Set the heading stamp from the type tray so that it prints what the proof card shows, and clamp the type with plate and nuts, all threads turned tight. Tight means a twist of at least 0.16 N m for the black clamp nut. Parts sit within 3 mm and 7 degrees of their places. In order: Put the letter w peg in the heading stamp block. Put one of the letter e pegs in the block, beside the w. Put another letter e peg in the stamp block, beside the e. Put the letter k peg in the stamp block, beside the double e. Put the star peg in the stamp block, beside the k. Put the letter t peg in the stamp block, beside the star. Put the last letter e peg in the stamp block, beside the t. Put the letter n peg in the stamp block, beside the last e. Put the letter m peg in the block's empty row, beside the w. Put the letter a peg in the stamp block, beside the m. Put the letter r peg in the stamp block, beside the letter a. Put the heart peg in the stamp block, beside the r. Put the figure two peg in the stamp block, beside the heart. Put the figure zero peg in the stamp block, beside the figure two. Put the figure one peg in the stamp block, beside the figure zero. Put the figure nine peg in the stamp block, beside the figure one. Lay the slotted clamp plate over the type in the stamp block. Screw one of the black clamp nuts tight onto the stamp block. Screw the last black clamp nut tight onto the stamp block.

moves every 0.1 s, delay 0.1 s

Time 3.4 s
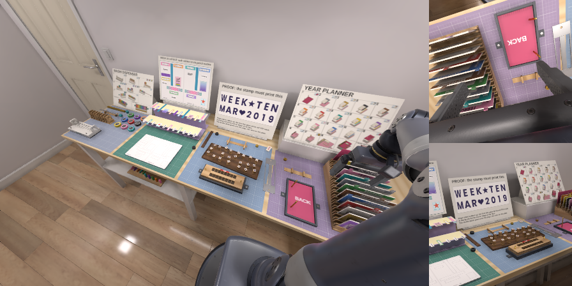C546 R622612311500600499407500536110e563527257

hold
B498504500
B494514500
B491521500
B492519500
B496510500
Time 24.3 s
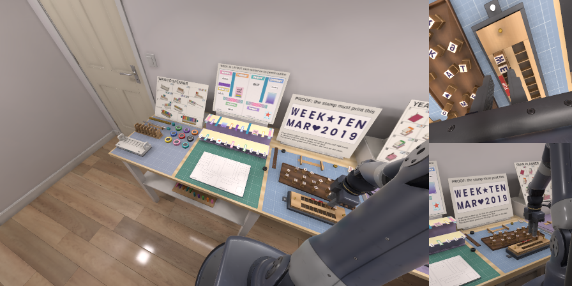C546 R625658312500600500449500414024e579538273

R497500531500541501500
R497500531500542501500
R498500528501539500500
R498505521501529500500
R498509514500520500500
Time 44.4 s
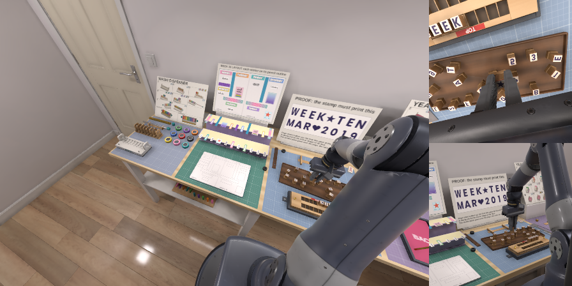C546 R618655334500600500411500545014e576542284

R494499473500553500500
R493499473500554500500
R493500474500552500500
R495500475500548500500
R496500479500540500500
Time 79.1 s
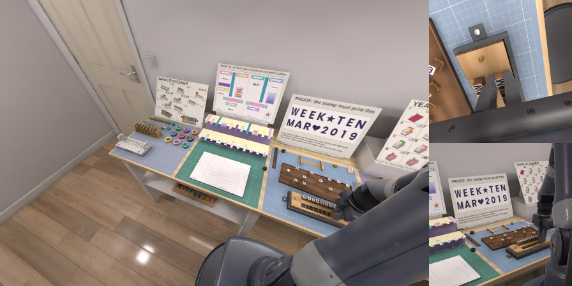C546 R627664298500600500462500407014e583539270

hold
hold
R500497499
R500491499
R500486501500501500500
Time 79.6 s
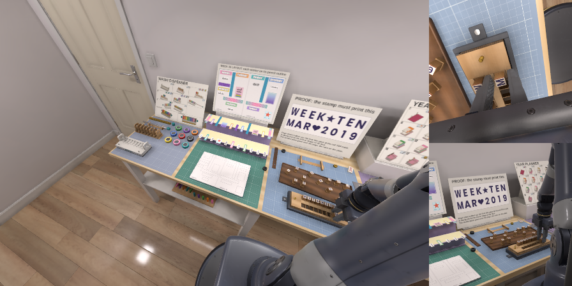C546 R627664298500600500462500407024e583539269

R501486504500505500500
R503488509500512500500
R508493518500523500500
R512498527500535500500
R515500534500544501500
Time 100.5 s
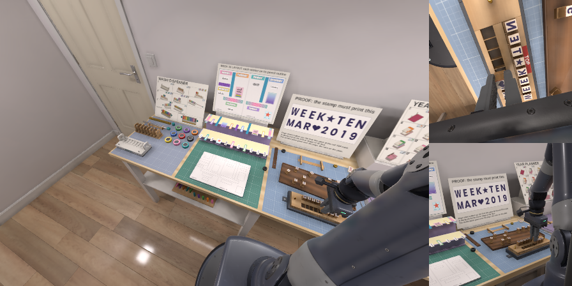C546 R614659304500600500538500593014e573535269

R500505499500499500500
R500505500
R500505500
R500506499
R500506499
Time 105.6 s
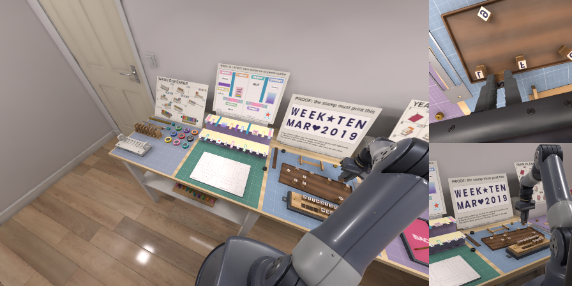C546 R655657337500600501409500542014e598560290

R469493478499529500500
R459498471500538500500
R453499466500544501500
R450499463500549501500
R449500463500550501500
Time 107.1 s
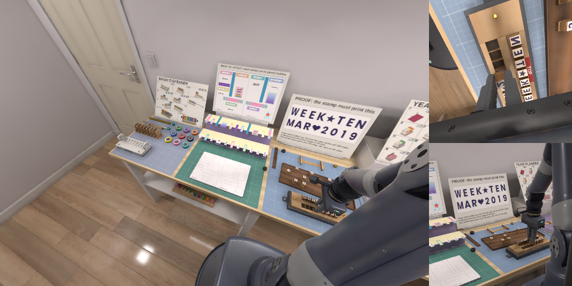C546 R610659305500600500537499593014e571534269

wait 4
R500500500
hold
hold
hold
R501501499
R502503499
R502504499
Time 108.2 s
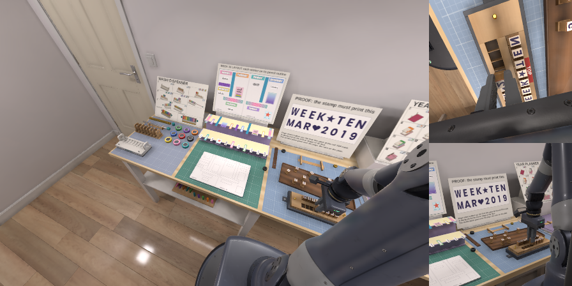C546 R610659305500600500537500593014e571534269

R501505499
R501505499
R500505500
R500505500
R500506499
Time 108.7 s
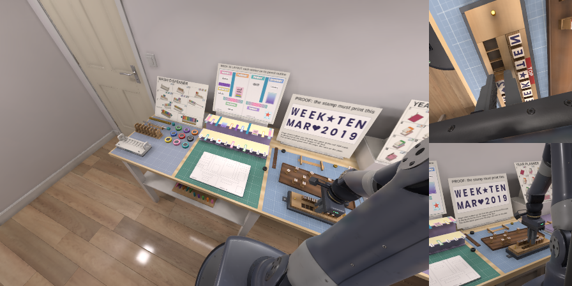C546 R610662305500600500537500593014e573535271

R500505499
hold
hold
R500500500500500500510
hold
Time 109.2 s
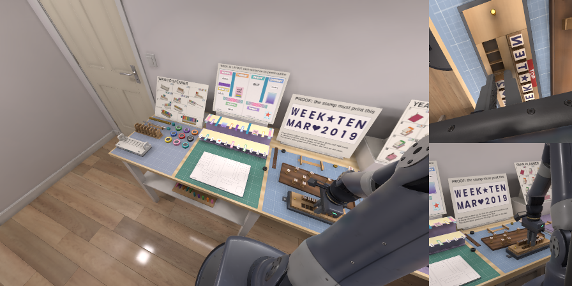C546 R610664305500600500537500593014e574536272

hold
R500500500
R500499500
R500494499
R500488500
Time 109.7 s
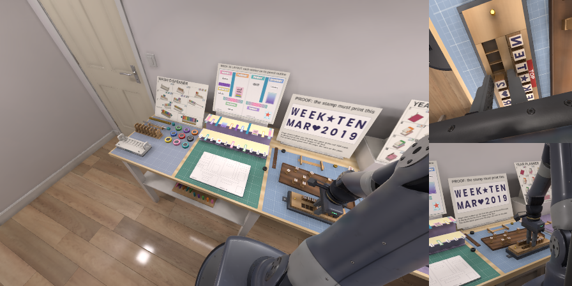C546 R610664305500600500537500593024e574536272

R501485503500499500500
R503486507500497500500
R507491517500493500500
R511497529500489500500
R515500541500484500500
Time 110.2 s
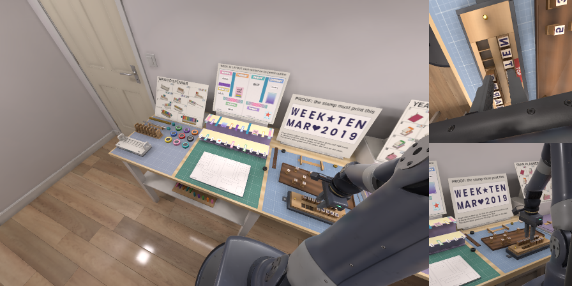C546 R617657315500600500531500595024e576534276

R518500549500481500500
R520500553500479500500
R520500553500479500500
R519499551500480500500
R517500545501482500500
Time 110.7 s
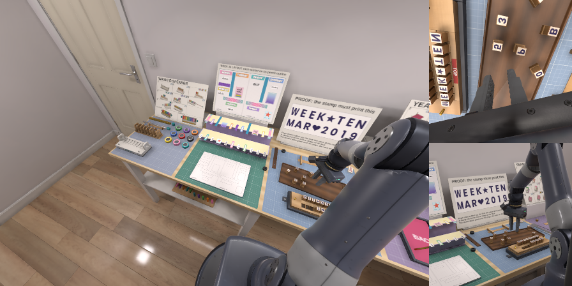C546 R623658338500600499493501600024e580545286

R513505534501486500500
R509509523501490500500
R504510511
R502509503
R501505500
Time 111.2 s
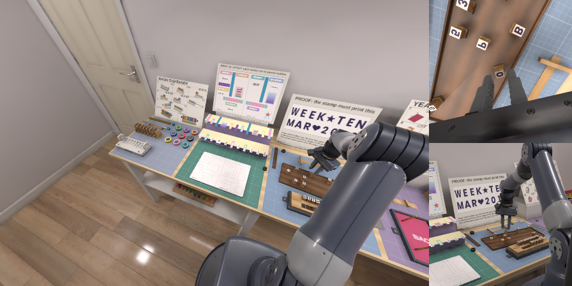C546 R629662352500600500474500597024e585555297

R500501499
hold
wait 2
R500499499500499500500
hold
hold
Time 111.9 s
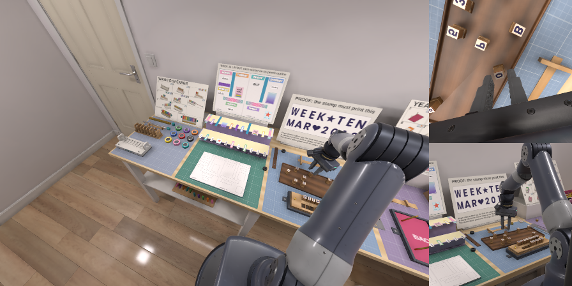C546 R629663352500600500474500597024e586556297

R499499499
hold
R499499498
hold
R500500498
R500504498
R499509498
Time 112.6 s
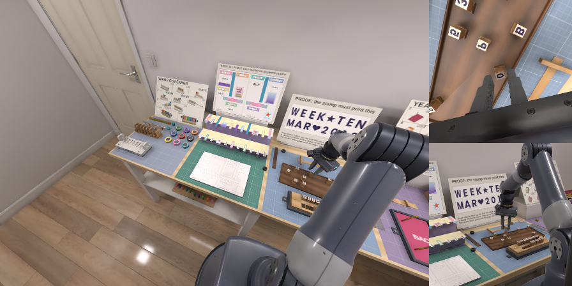C546 R629663352500600500474500597024e586555297

R499513499
R499514499500500500476
R500509499
hold
hold
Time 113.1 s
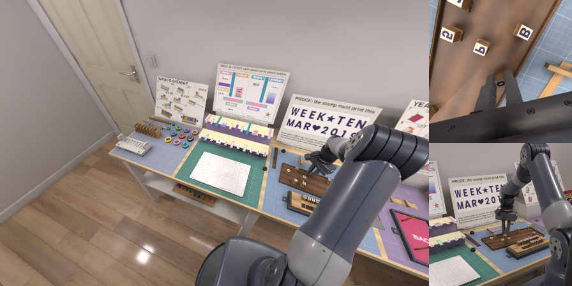C546 R628669351500600500474500597015e587558299

R500499499
R500493499
R500486499
R499476499
R498469497
R495473491500503500500
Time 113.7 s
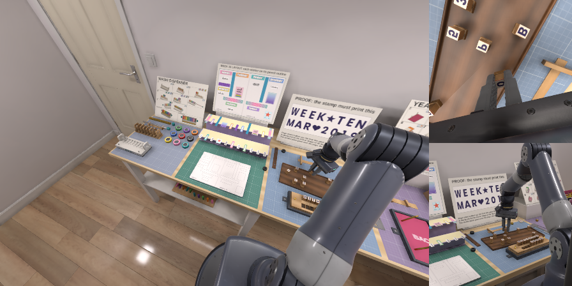C546 R628663351500600500474500597014e585555297

R492483482500507500500
R486492471500512500500
R481497461500516500500
R477499453500519500500
R474499449499521500500
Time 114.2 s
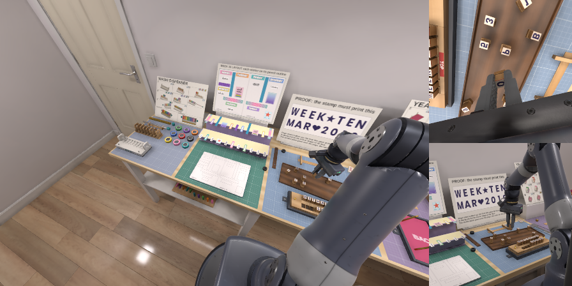C546 R622655340500600500491500600014e579545287

R473499447499522500500
R475500450500521501500
R478500456500518501500
R483500466499514500500
R489503477499509500500
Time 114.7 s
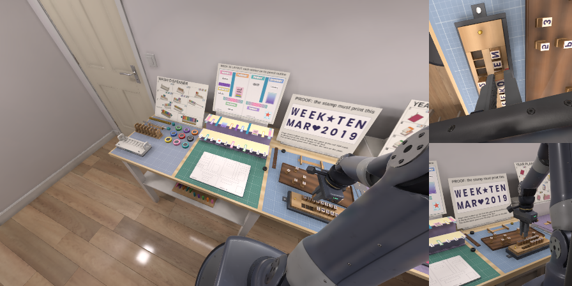C546 R609655313500600501529499596014e569534271

R495507487500505500500
R498509495
R499509499
R500505500500500500500
hold
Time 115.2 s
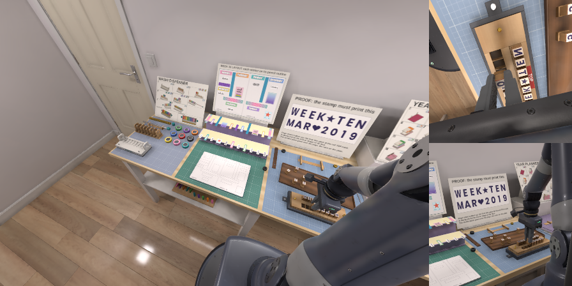C546 R606659307500600500537500593014e569533269

hold
R501501500
R502503499
R503504499500499500500
R502504499
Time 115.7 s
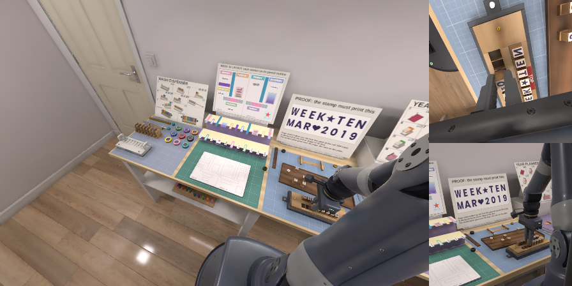C546 R606660307500600500537500593014e570534270

R501505500
R500505500
R500505500
R500504499
R500505499
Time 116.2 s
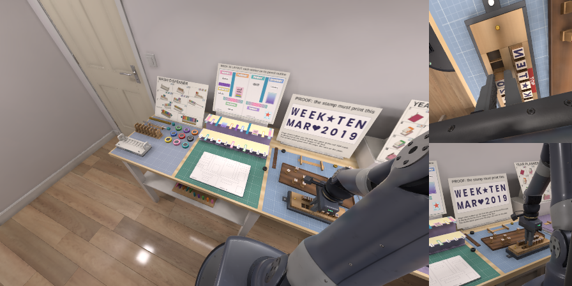C546 R607663307500600500537500593014e571535271

R500505500
R500504500
hold
R500500499
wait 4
R500500500
R500500500500500500510
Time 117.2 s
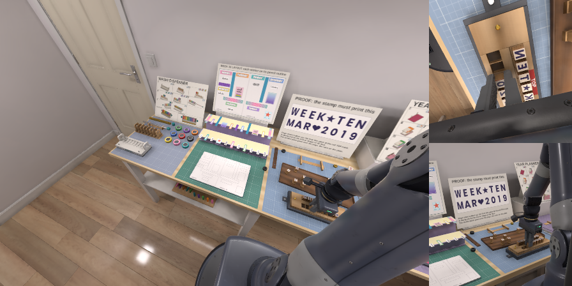C546 R607664307500600500537500593014e573536272

hold
hold
hold
R500497499
R500492499
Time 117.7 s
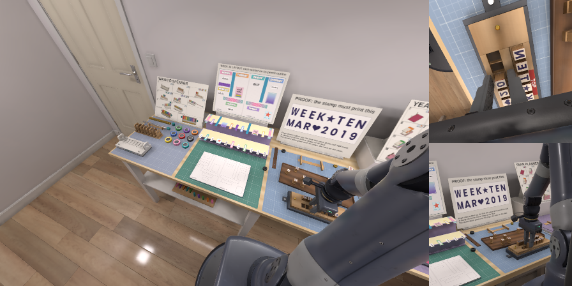C546 R607664307500600500537500593024e573536273

R499488501500501500500
R499486505500502500500
R498488514500505500500
R496494525500511500500
R494499536500516500500
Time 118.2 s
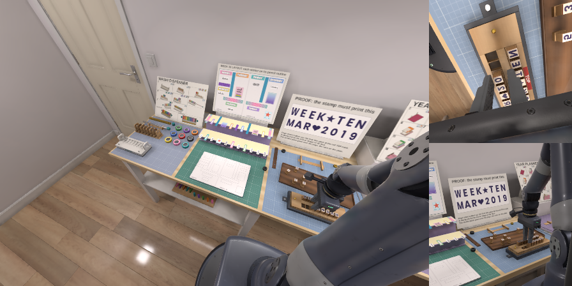C546 R610657314500600500541500591024e573533276

R492500547500520501500
R491500554501523501500
R490500557501525500500
R490500555500524500500
R491500551500522500500
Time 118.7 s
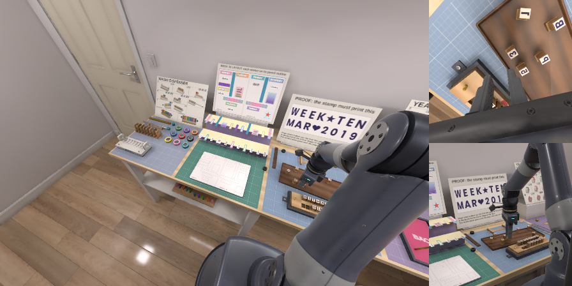C546 R602658335500600500572500569024e570540284

R493501542501518500500
R495505530501514500500
R497508518501509500500
R499509508
R500507501
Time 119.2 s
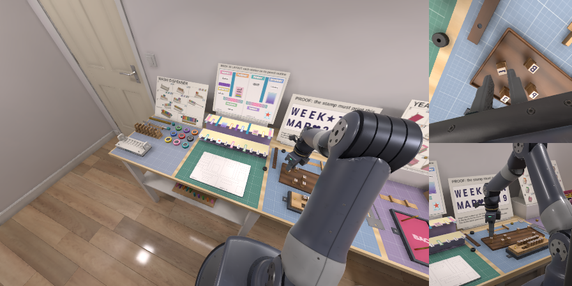C546 R599661356501600499590500544024e570548297

hold
hold
hold
R501502499
R502506498
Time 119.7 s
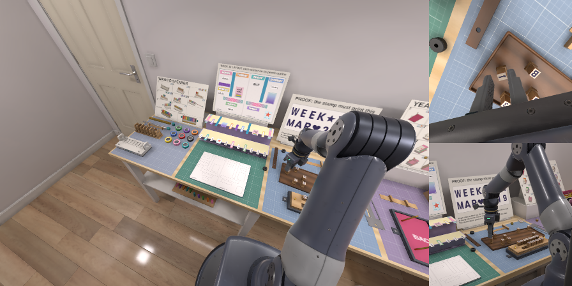C546 R599663356501600500590500544024e570549298

R502510498
R501512499
R500511499
R500507499500500500476
R500503499
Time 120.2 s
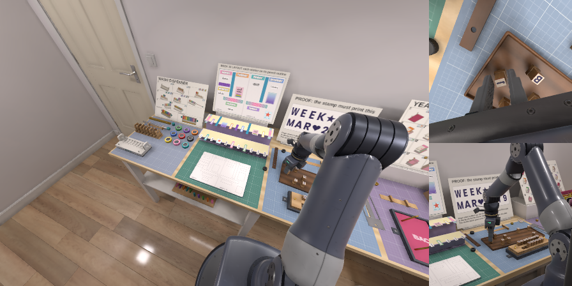C546 R599668356500600500590500544023e572551300

hold
hold
hold
R499492499
R499484499
R500474498
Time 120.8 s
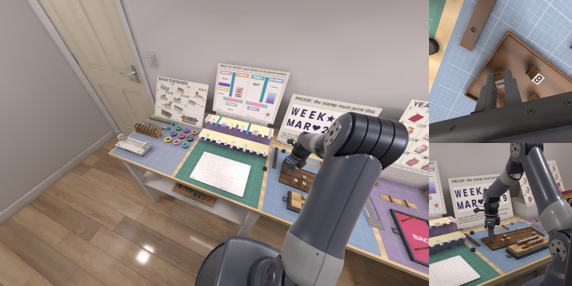C546 R599667356500600500590500544014e572551300

R501468495500498501500
R501476484500493501500
R502487472500488500500
R503495458500482500500
R503498445500477500500
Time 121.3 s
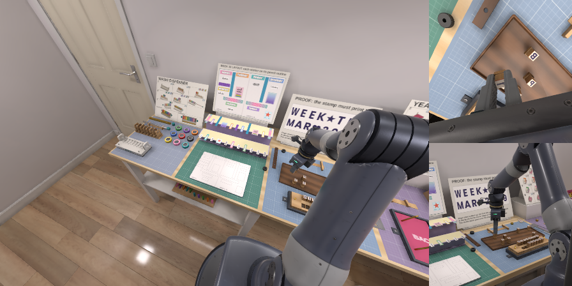C546 R600656347500600500583500556014e569543291

R504500438500474499500
R504500436500472499500
R503500443499475500500
R503500451499479500500
R503503466499485500500
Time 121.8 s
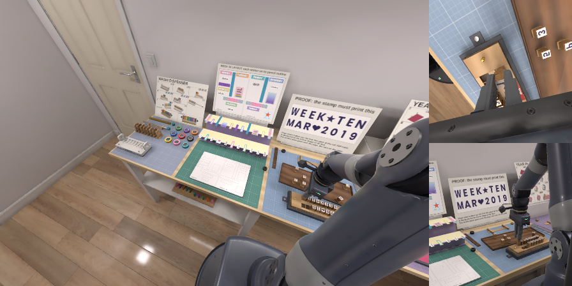C546 R601656316500600501548499588014e567534273

R502506481499491500500
R501509491
R500509497
R500506500
hold
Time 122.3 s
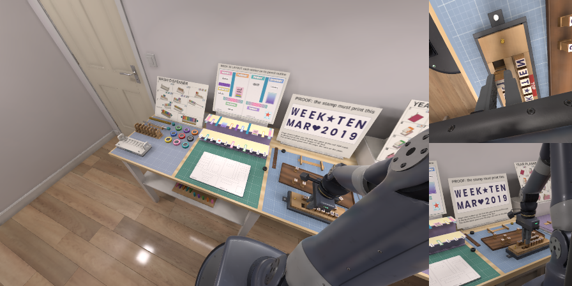C546 R602659308500600500538500593014e567533270

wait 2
R501500499
R502502499500499500500
R503504499
R503505500
R501505500
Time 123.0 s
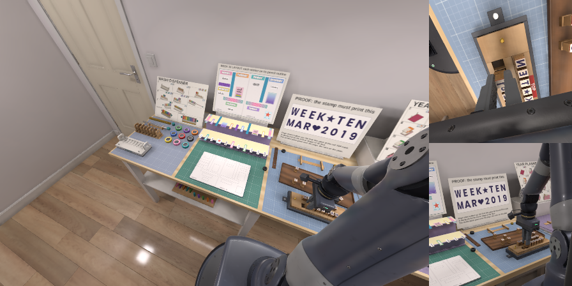C546 R603661308500600500537500593014e569534271

R500505499
R500505499
R500500500
R500496500
hold
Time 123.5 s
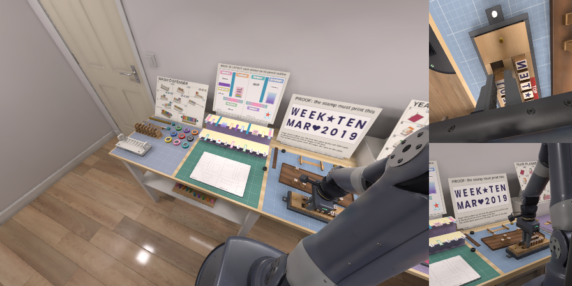C546 R603663308500600500537501593014e570535272

hold
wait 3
R500499499
R500498499
R500497500
hold
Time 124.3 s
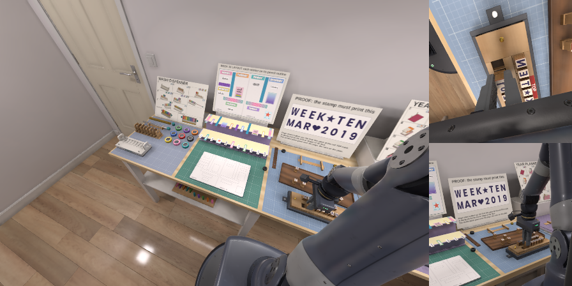C546 R603661308500600500537500593014e569534271

R500501500
R500503499
R500504499
R500505500
R500505500
